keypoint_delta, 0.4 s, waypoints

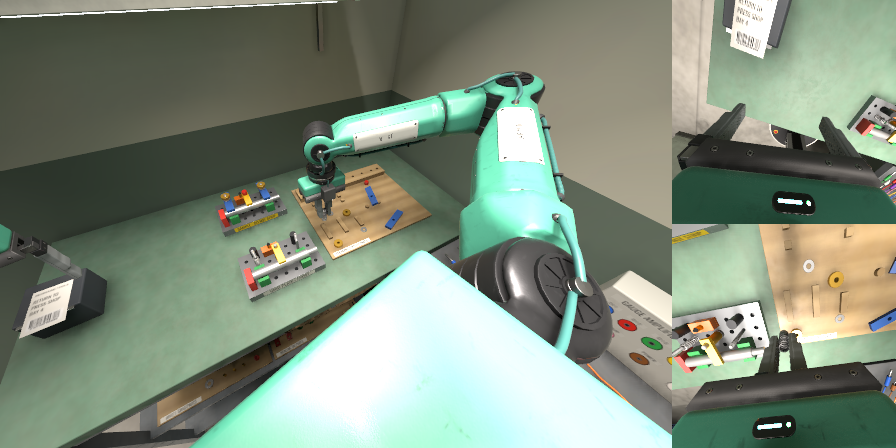R -34 453 448, 1 100 0, 88 -1 48, 14. L -510 353 162, 0 100 0, 77 0 64, 110. Base. Head -40 48. Camera 1446, 0 75 66, 100 0 0

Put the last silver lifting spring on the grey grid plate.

R421486446511501505486501492 L499501499501499501501500501 B500500500
